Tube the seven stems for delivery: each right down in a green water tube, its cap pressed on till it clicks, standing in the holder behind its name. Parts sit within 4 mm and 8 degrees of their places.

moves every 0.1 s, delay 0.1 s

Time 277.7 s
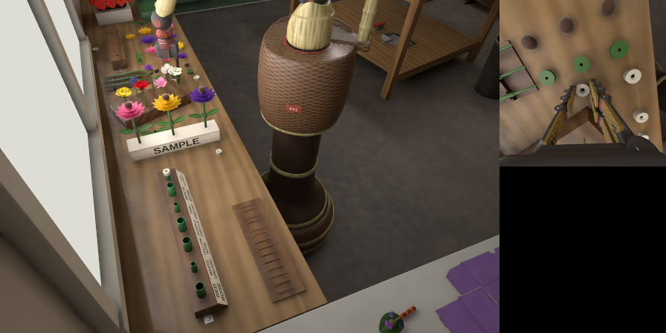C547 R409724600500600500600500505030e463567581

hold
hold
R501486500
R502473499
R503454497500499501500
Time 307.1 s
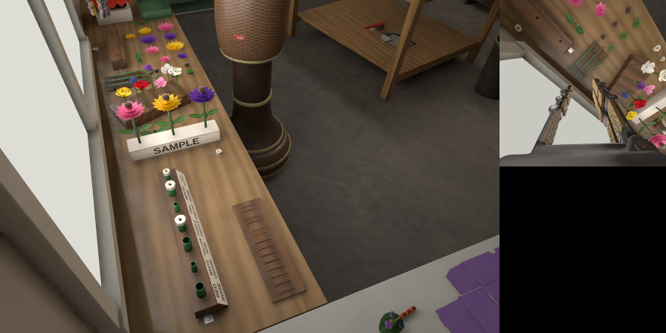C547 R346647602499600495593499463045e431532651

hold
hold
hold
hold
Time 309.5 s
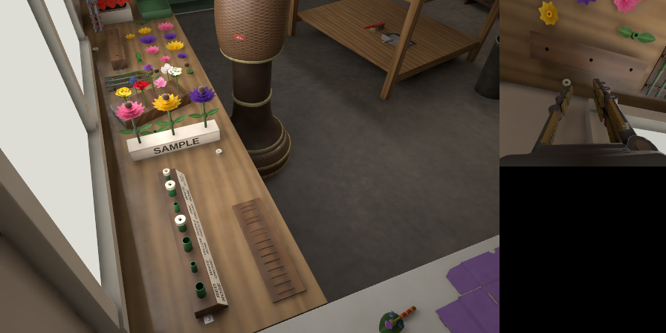C547 R308695667496600495558499419045e400566679

R475529513499512503500
R482522507500510504500
R488517503500509503500
R493511500500507502500
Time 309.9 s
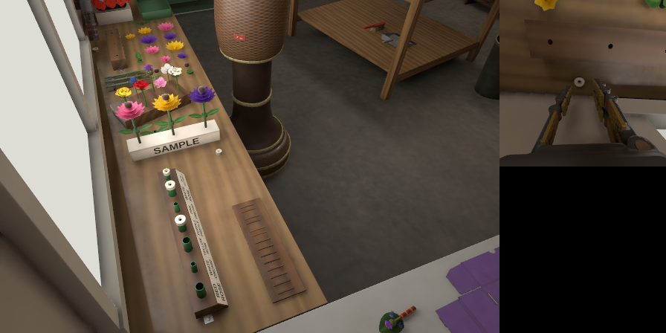C547 R298707672492600496545500410045e394582682

R496507500500505502500
R499503500
hold
hold
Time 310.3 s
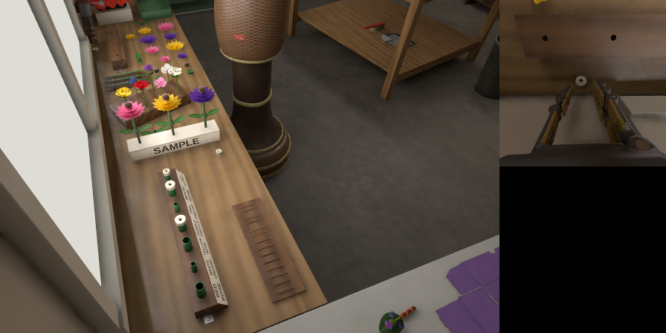C547 R296710672490599496539500408045e393586682

hold
hold
hold
R501498500
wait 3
R501506502500500500495
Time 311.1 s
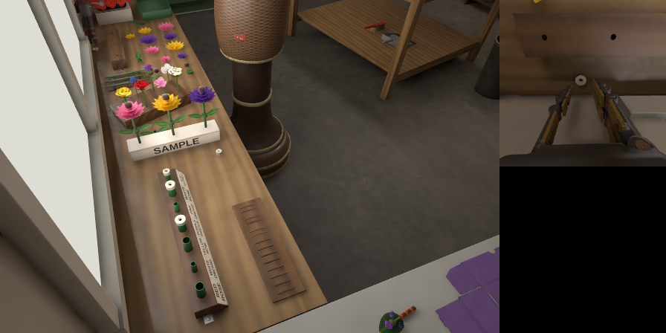C547 R296710672490599496539500408045e393587682

R500515503
R500524503
R499525502
R500521502
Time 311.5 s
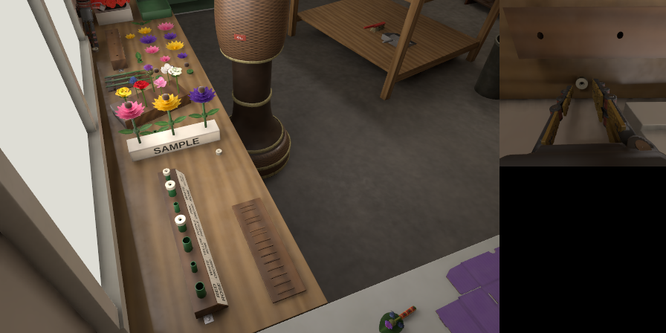C547 R295717673491600496539500408040e392592682

R502515501
R502506501
hold
hold
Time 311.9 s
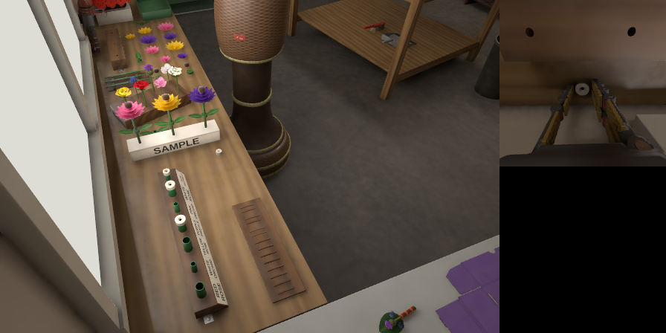C547 R295724673491599496539500408040e391598682

R502498500499500500481
R501498500
hold
hold
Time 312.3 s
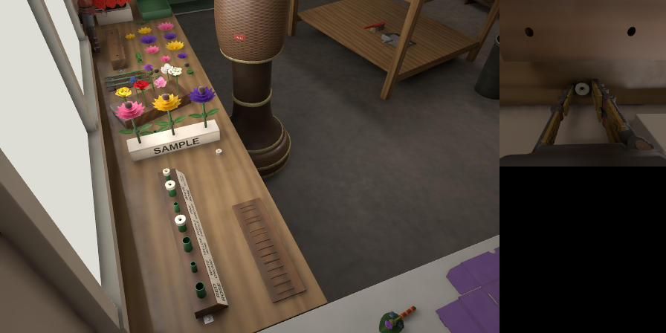C547 R295724673491599495539500408040e391599683

R503498501
hold
hold
hold
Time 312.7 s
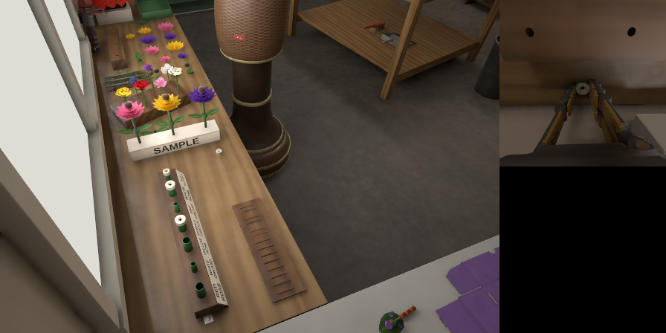C547 R295724673491599495539499408030e391598683

hold
hold
R502486500
R503473500500499500500
R509457496500495500500
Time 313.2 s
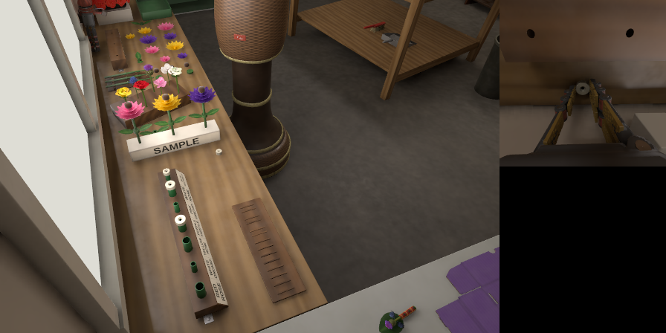C547 R295721673490599495539500408029e391597683

R520450492500491500500
R529443486500489500500
R534439482500488499500
R536439478500488499500
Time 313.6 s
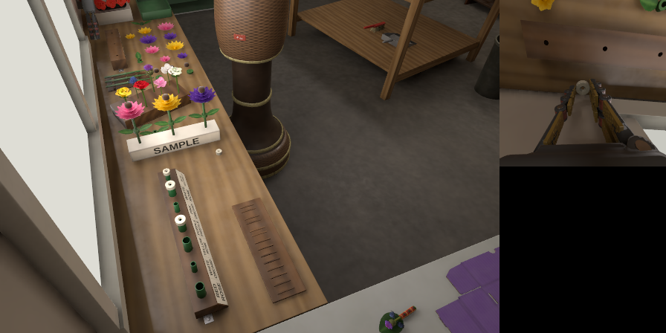C547 R303702669490599494550500413029e396577681

R535440476500488499500
R534441473500488498500
R533441472500489498500
R531441471500489499500
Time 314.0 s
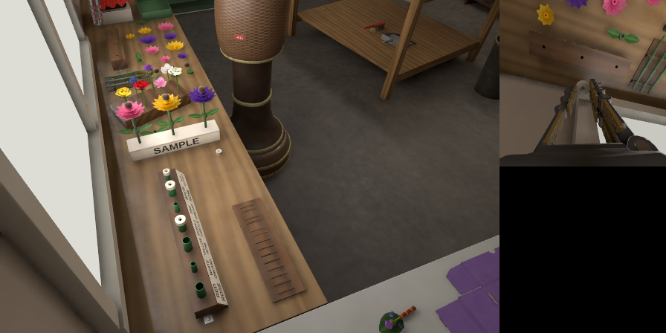C547 R315681660491599493562501421029e408553677

R528442471500489499500
R523448473500490499500
R519456477500491499500
R514466482500492499500
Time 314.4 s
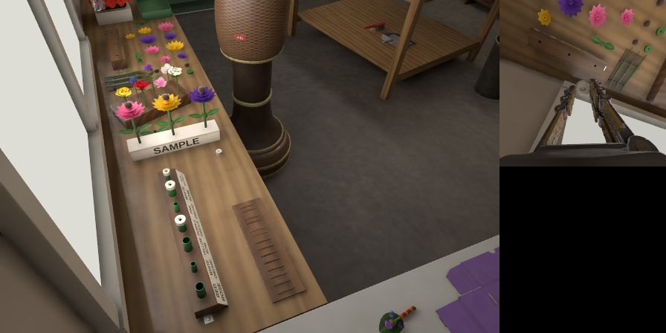C547 R326657648492599492574501432029e420537673

R510473486500494499500
R507482490500495499500
R504487494499496500500
R503493498
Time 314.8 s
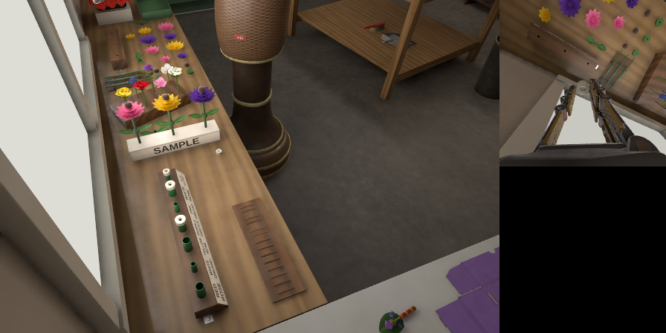C547 R330648642494599492579500439029e425531671

hold
R502498501
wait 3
B502502500
B504504500
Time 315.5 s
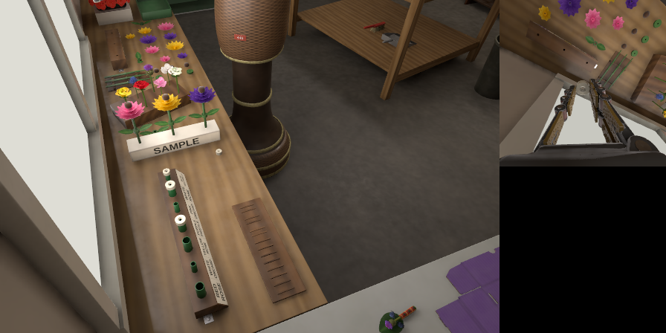C547 R330647642494599491580500440029e425530671

B507506500
B509507500
B512509500
B514511500
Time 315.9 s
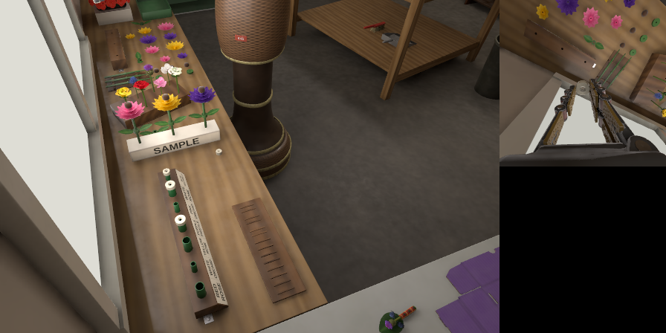C547 R331647640494599491580500440029e427530668

B517513500
B519515500
B521517500
B523519500
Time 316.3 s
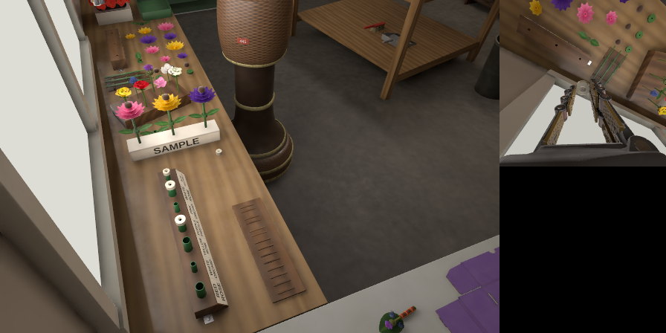C547 R334647633494599491580500440029e430530661

B525521500
B528522500
B530524500
B532525500
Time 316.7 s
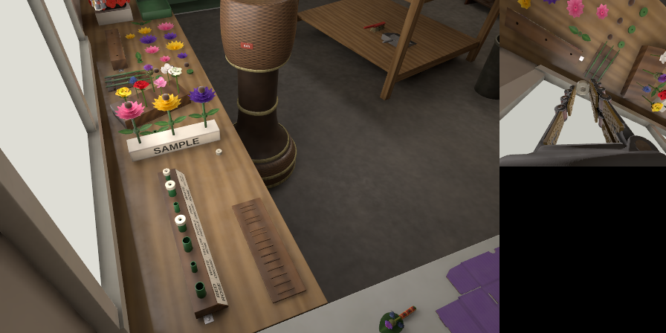C547 R339647620494599491580500440029e435530649

B533527499
B535528499
B536530500
B538531500
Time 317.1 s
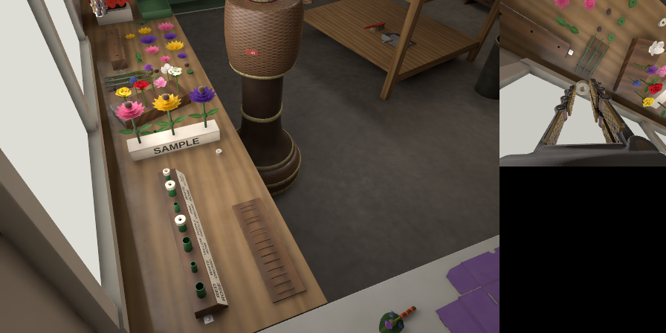C547 R345647604494599491580500440029e441530634

B540532500
B541533500
B542535500
B543536500
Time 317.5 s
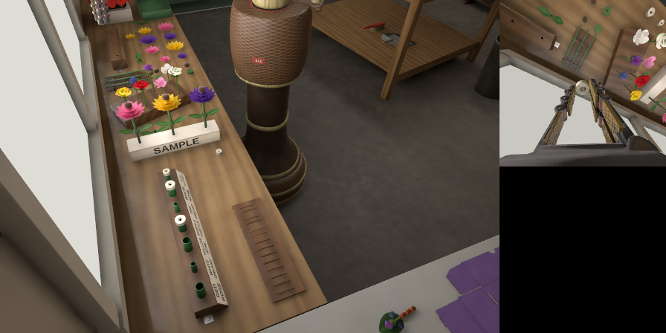C547 R352647588494599491580500440029e448530615

B545536500
B546536500
B547537500
B547538500
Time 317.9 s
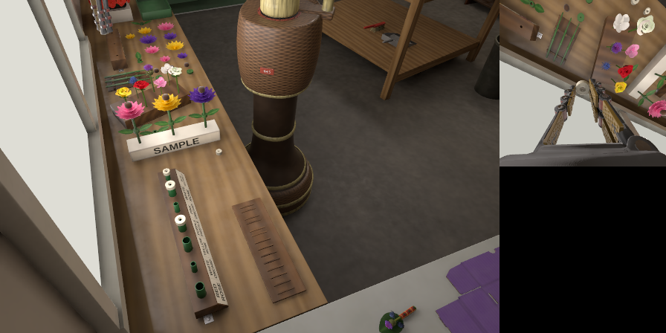C547 R360647567494599491580500440029e457530594

B547539500
B548539499
B549539499
B549539500
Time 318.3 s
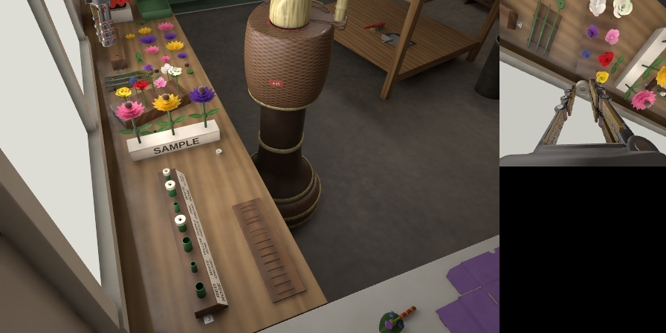C547 R370647542494599491580500439029e466530571

B549540500
B549540500
B549540500
B548539500
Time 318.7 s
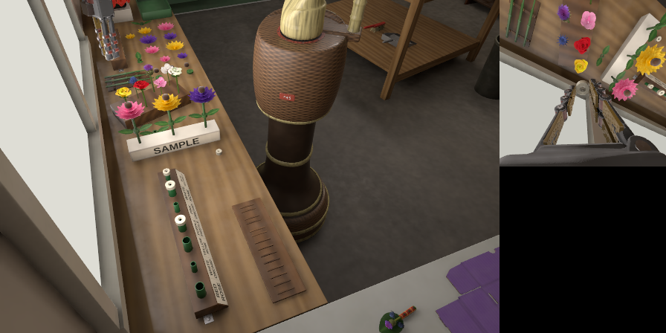C547 R379647519494599491580500439029e475530548

B548539500
B547538500
B547538500
B546537499
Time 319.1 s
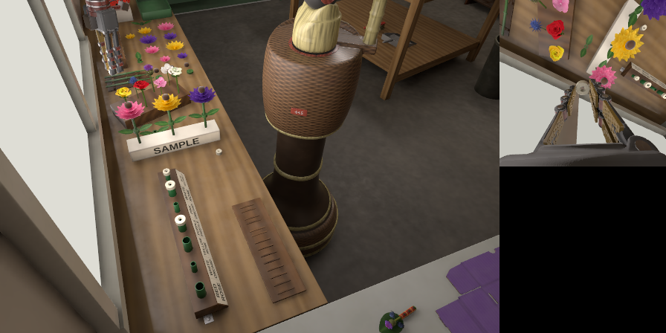C547 R389647496494599491580500439029e484530525

B546537499
B544536500
B543535500
B542534500
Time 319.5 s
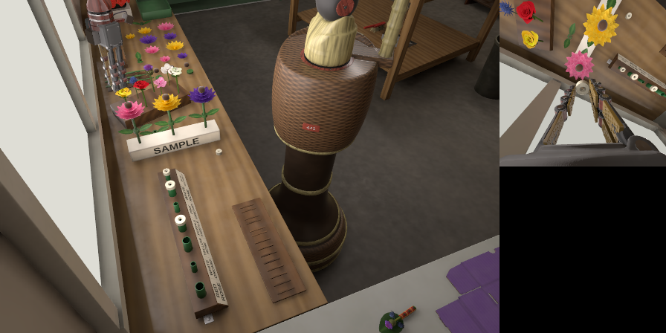C547 R397647474494599491579500439029e493530504

B541533500
B539532500
B538530500
B536529500
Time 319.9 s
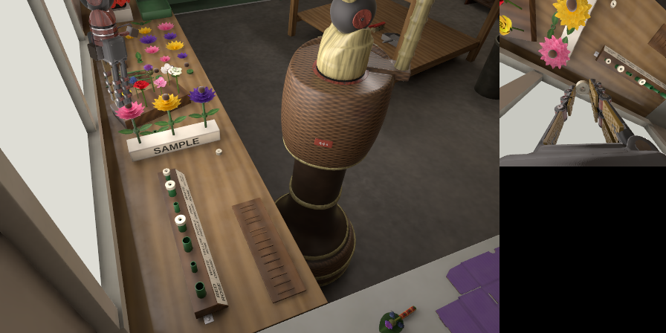C547 R405647455494599491579500439029e501530484

B535528500
B532527499
B531525499
B529523500
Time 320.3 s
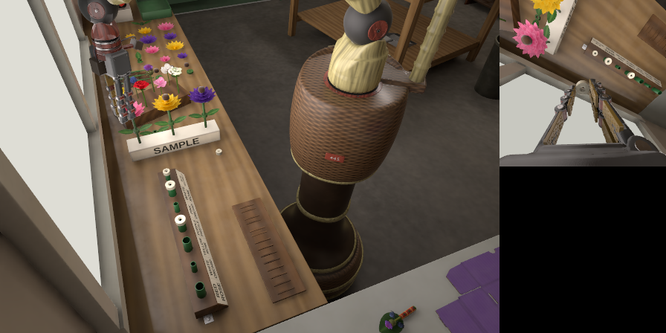C547 R412647438494599491579500439029e507530467

B527521500
B524520500
B522518500
B520517500
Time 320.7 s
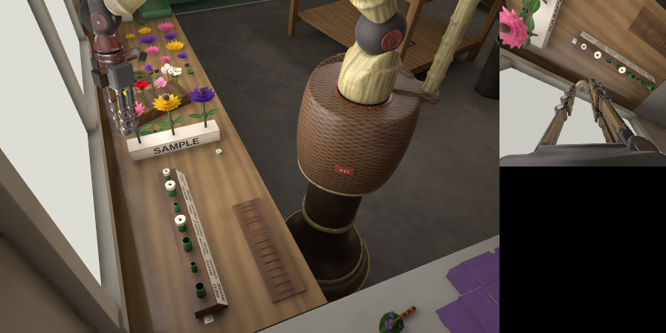C547 R417647425494599491579500439029e512530454

B518515500
B516513500
B514510500
B511509500
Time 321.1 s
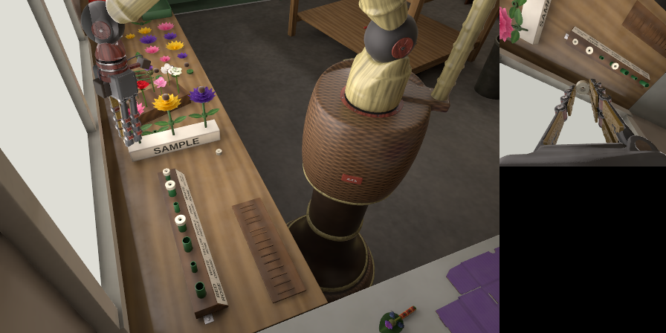C547 R421647416494599491579500439029e516530446

B509507500
B506505500
B504503500
hold
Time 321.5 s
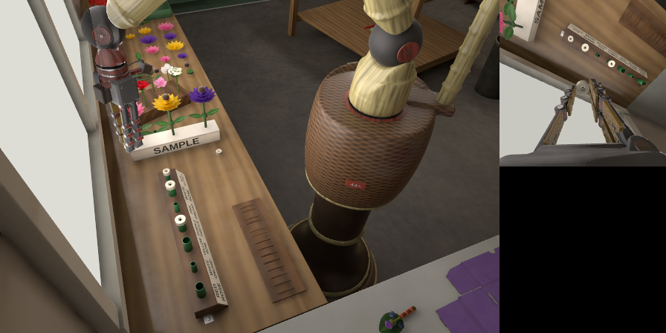C547 R422647412494599491579500439029e518530441

hold
hold
R505497497500497500500
R510498491500494500500
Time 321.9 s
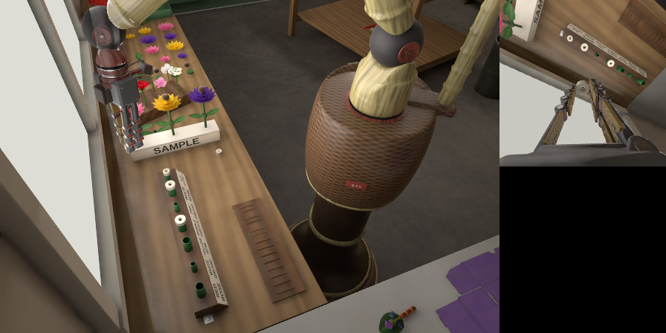C547 R422647412494599491579500439029e518530440

R519508481500492500500
R527521473500490500500
R534533467500488500500
R536538464500487500500
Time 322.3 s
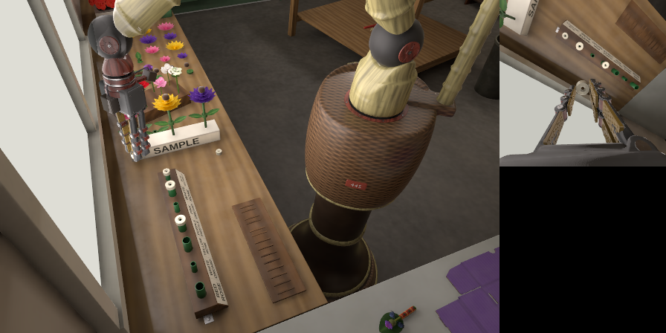C547 R427650406495599491584500446029e520530437

R537540463499487500500
R537540463499487500500
R536539465499487500500
R533537468499487500500
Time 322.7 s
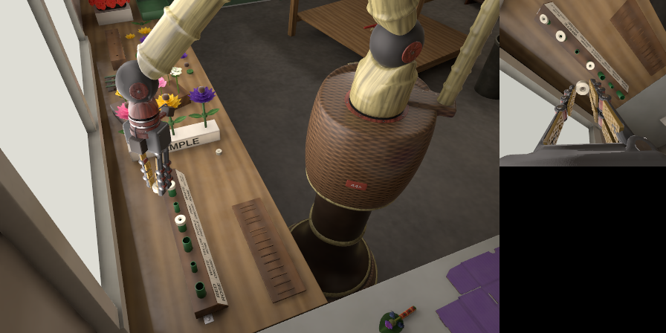C547 R441665392496599490592500462029e521534429

R527533474499488500500
R521528480499489500500
R514523487500491500500
R510519491500493500500
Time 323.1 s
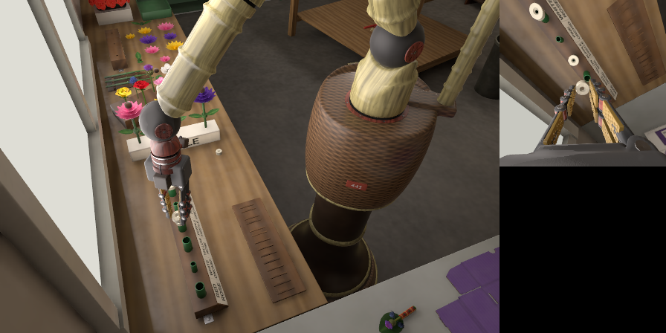C547 R452681379498599490598500478029e521539421

R506514496500496500500
R504510498499497500500
R502504500
hold
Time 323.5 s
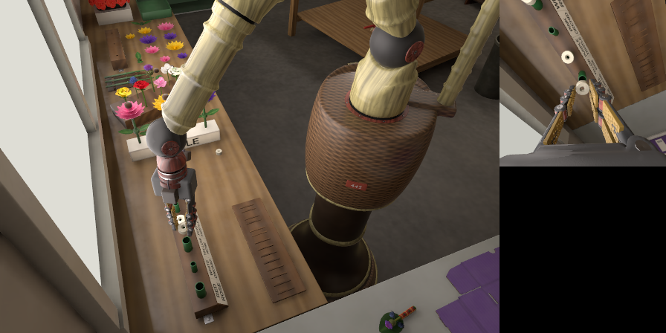C547 R456689376499599490599499487029e520544418

hold
hold
hold
R501509500
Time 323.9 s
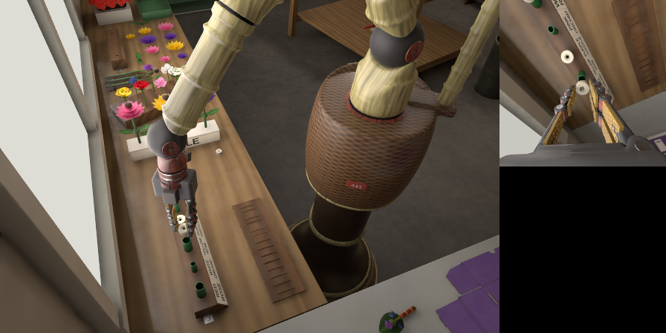C547 R456689376499599489599499488029e519544418

R501520500
R501527500
R500524500500500501500
R501517501
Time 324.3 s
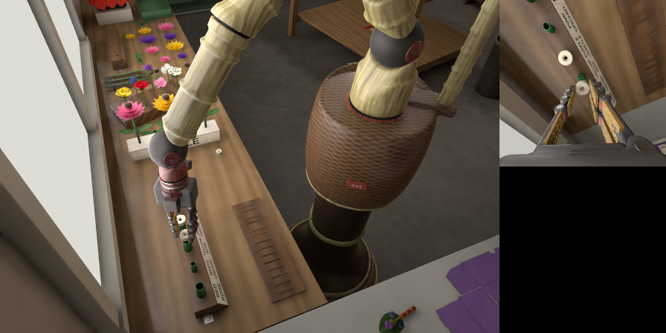C547 R455698375499599489599499488029e517549417

R502511501
R502506501
R502506501
hold
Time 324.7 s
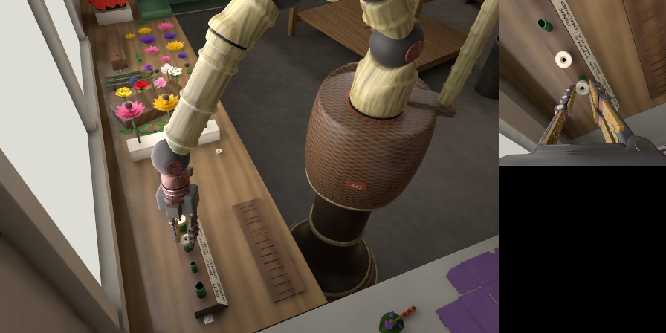C547 R455702375499599489599500488029e515553416

R502501501
hold
hold
R501498501
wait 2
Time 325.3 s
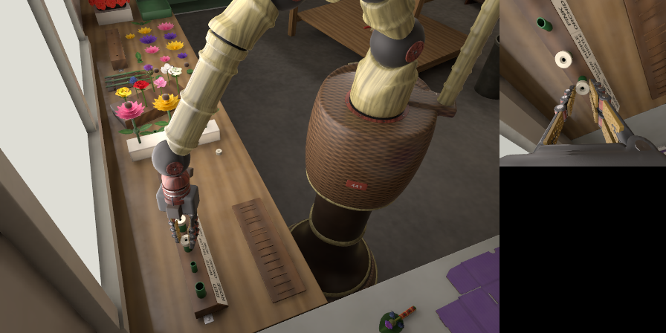C547 R455703375499599489599500488029e515553416

hold
R502498501500500500513
hold
hold
R501498500
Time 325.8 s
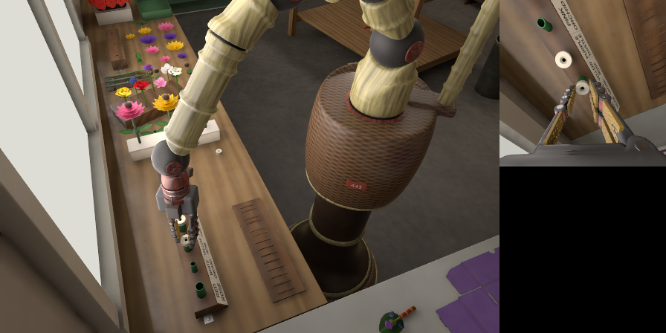C547 R455703375499599489599500488029e515553416

hold
hold
hold
R502490501
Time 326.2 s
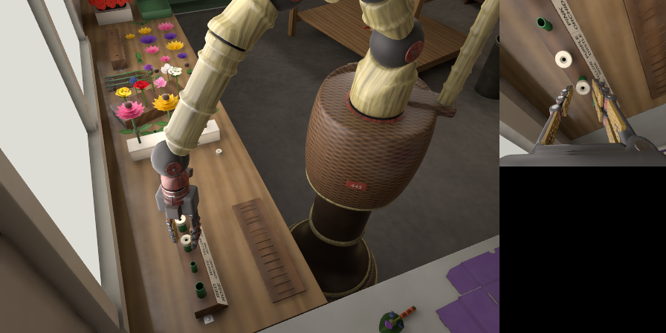C547 R455703375499599490599500488043e515553416

R502478502500500500494
R502459507500499501500
R502444514501499500500
R501435525501499500500
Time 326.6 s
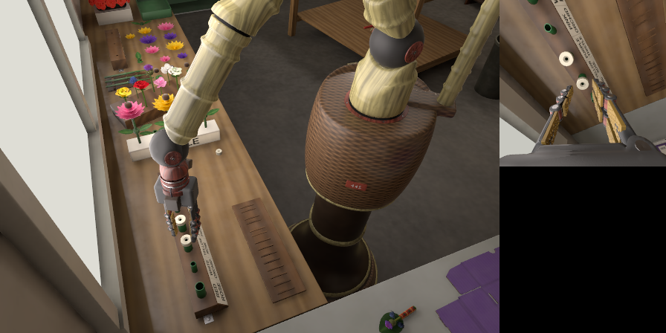C547 R455693377498599489599501488043e517548417

R500436535501499499500
R499443546501498499500
R499449553502498499500
R500456560502498499500
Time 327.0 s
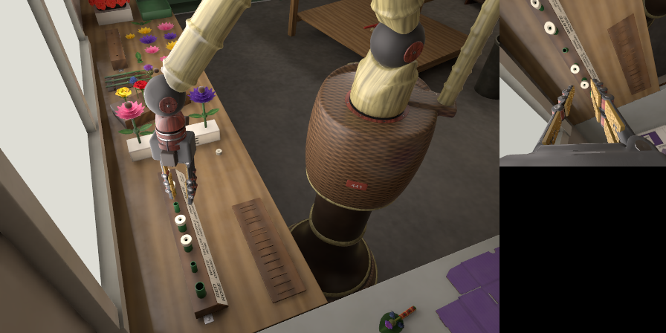C547 R455672389498599490599501490036e526531428

R500461563
R500468567501499499500
R500473569502498500500
R500478571
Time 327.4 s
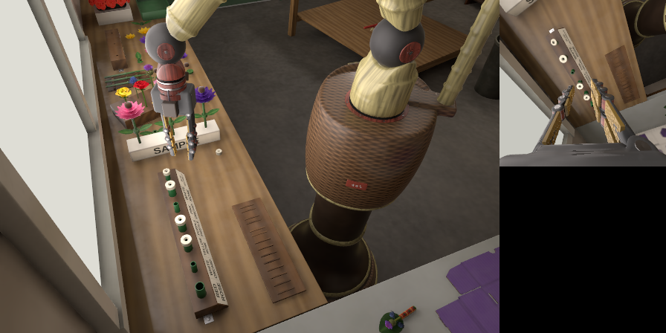C547 R455656413499600491600500492036e534521442

R500482572502498500500
R500487573
R500491574502498499500
R500496575
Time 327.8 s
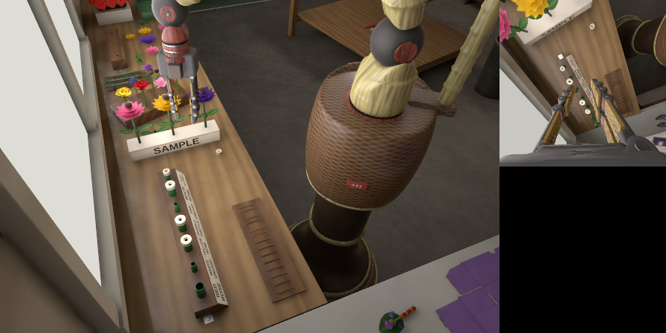C547 R454649444499600492600501495036e538516454

R500499575502499500500
R501504574502499500500
R501507574502498500500
R500511573502498500500
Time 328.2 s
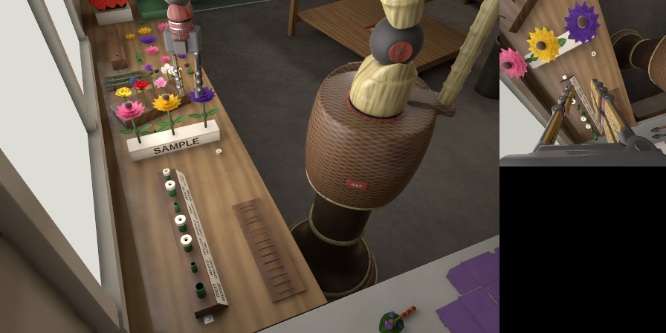C547 R454649473500600494600500497036e537517465

R499513573502498500500
R500518572503499500500
R500521572503499500500
R501525570502499500500
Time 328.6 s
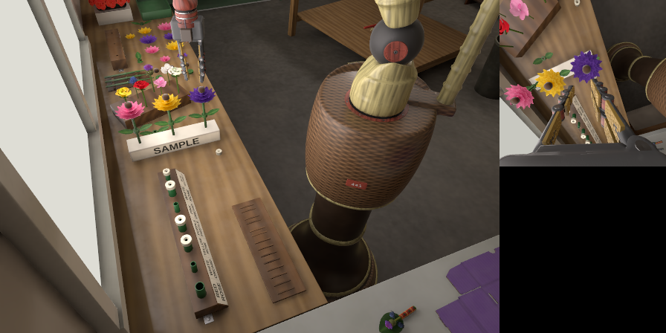C547 R453655502500600496600500499036e533521477

R501528569502498501500
R500532567
R500536564502499501500
R500541561502499500500
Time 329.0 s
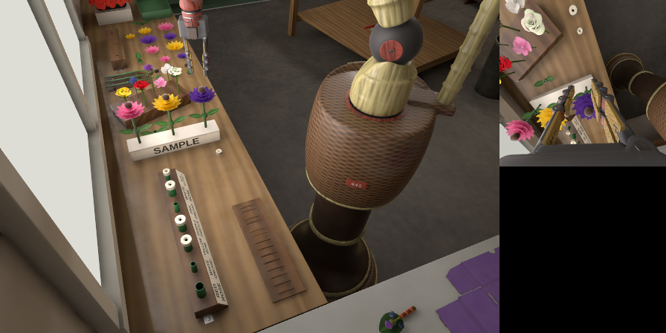C547 R453667529500600496600500501036e526531492

R501545558502498500500
R500549553
R500553547502499501500
R501553538502499501500
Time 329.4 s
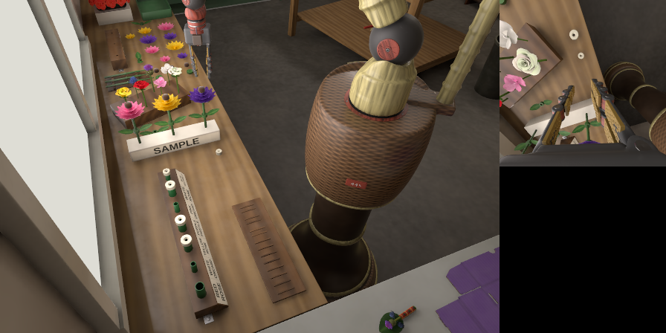C547 R452685551501600497600499503036e519546506

R501550528502499501500
R501541518502499501500
R501534510502499501500
R501524506
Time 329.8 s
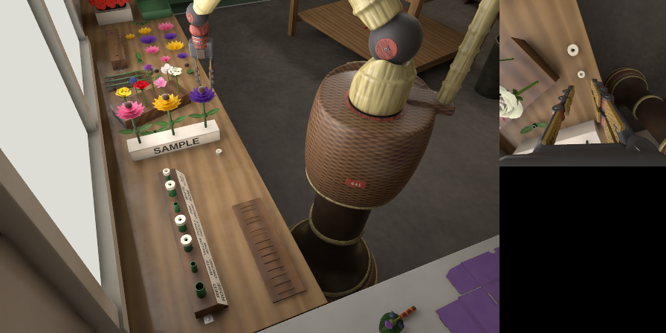C547 R452704562501600498600500505037e515563516

R501517503
R500509502
R501503500501500500500
hold
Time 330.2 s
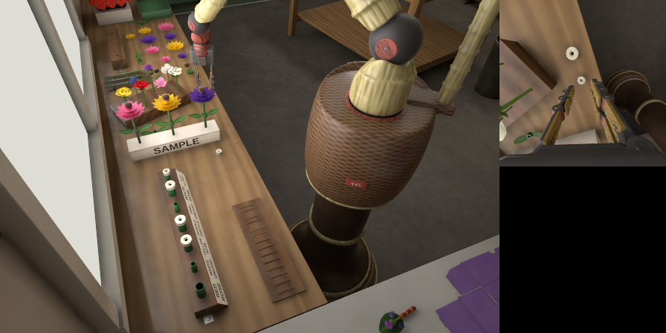C547 R452711563500600499600500505036e513569518

hold
hold
R500498499
hold
R499499498
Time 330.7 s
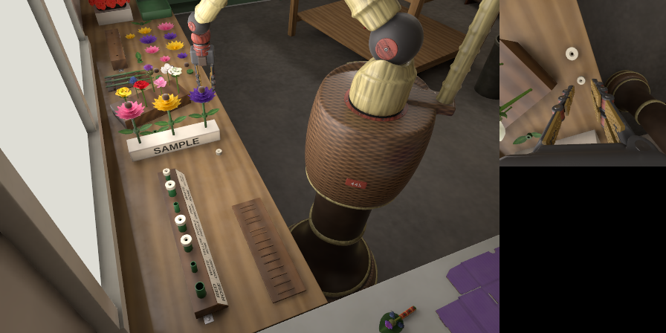C547 R452711563500600500600500505036e513569518

hold
hold
hold
R500506500500500500496
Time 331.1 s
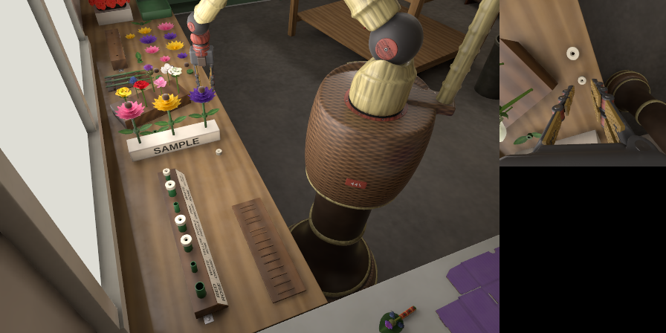C547 R452711563500600500600500505036e513569518

R499514501
R500523501
R499524502
R500522500
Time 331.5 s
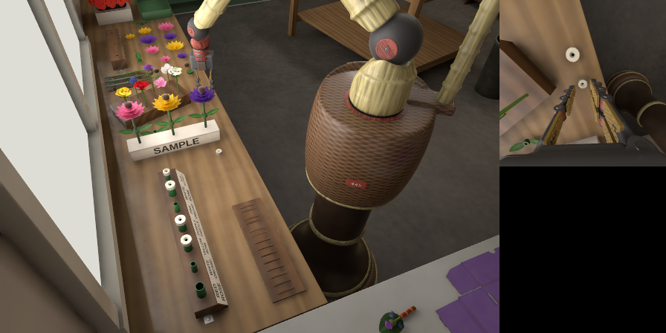C547 R451716564501600500600499505032e511574519

R500515499
R501506498
R502501498
hold
